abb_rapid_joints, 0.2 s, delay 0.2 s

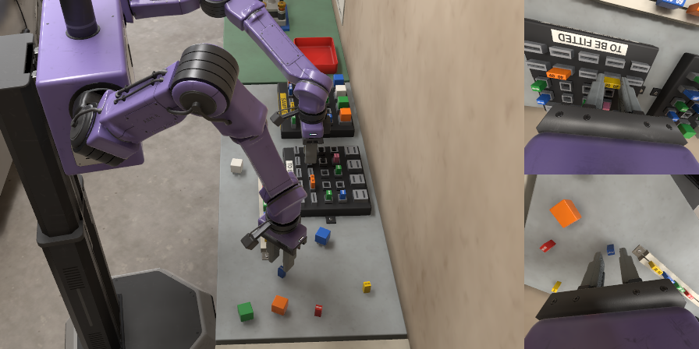R joints 141 26 -9 122 -38 -23 -14, 384 -352 919, 0 0 -100, -62 78 0, 30. L joints 95 -2 60 65 87 77 -152, 533 -43 928, 1 0 -100, 18 98 0, 28. Torso joints 834. Base. Camera 176 -1152 1987, 15 70 -70, 98 -21 -1
T_ROB_R: MoveAbsJ [141.2,25.9,-8.9,121.7,-38.1,-23.3,-14.3], vmax, fine, tool0;
T_ROB_R: g_MoveTo 29.7;
T_ROB_L: MoveAbsJ [95.4,-1.6,60.2,64.6,87.0,77.4,-151.6], vmax, fine, tool0;
T_ROB_L: g_MoveTo 27.7;
Set_torso [834.2];
Set_base [0.0,0.0,0.0];

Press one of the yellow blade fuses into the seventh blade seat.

T_ROB_R: MoveAbsJ [141.1,26.2,-8.6,121.2,-37.7,-24.1,-14.4], vmax, fine, tool0;
T_ROB_L: MoveAbsJ [95.1,-1.7,60.2,64.2,87.2,77.7,-152.1], vmax, fine, tool0;
T_ROB_L: g_MoveTo 0.0;
Set_torso [832.7];
